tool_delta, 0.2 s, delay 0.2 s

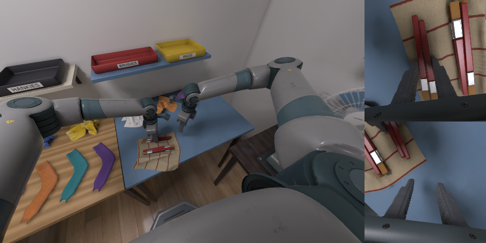R 2 569 443, -15 99 8, 42 0 91, 45. L -157 632 405, 0 100 0, 13 0 -99, 28. Base. Head -23 49. Camera 649, 0 76 65, 100 0 0

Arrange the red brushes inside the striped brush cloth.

L501505484500500499495
